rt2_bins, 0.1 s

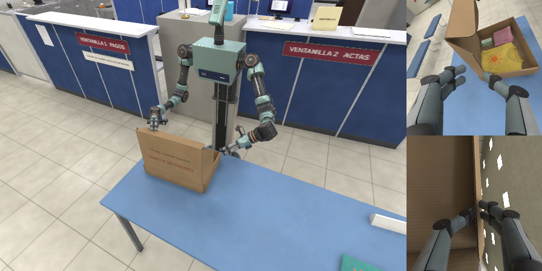R 669 -115 344, 79 60 14, -17 0 99, 0, tips 0 -1 142, 12 15 149, -12 17 149. L 628 304 350, 29 -74 -61, -91 0 -42, 30, tips 0 24 146, 12 -23 147, -12 -23 147. Base. Camera 1334 559 1122, -65 -35 -67, -46 89 -2

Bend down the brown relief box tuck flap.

0 128 129 133 129 131 130 247 128 126 128 128 129 128 128 130 128 128 128 128 128 128 128 194 128 128 128 128 128 128 128 128 128 128 128 128
